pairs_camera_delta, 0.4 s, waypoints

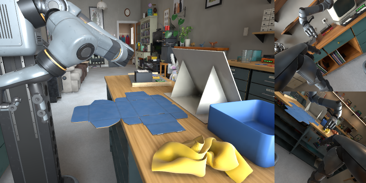R -583 80 310, 25 91 32, 94 -31 16, 71, tips 17 -13 122, 29 105 124, 6 44 75, -13 40 67. L -278 57 392, -23 95 19, 92 15 36, 71, tips 17 13 122, 29 -105 124, 6 -44 75, -13 -40 67. Base. Camera 1096, -1 -96 -27

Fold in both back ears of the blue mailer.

R: position x=+2 y=+1 z=-2 rotation rx=+0.1 ry=+0.0 rz=+0.1 grip=-1 thumb thumb_x=+0 thumb_y=+0 thumb_z=+0 index index_x=+0 index_y=+0 index_z=+0 middle middle_x=+0 middle_y=-1 middle_z=+1 ring ring_x=+0 ring_y=+0 ring_z=+0 | L: position x=+1 y=+1 z=-1 rotation rx=+0.1 ry=+0.0 rz=+0.1 grip=-1 thumb thumb_x=+0 thumb_y=+0 thumb_z=+0 index index_x=+0 index_y=+0 index_z=+0 middle middle_x=+0 middle_y=+1 middle_z=+1 ring ring_x=+0 ring_y=+0 ring_z=+0 | base forward=+10 left=+1 turn_left=+7.1
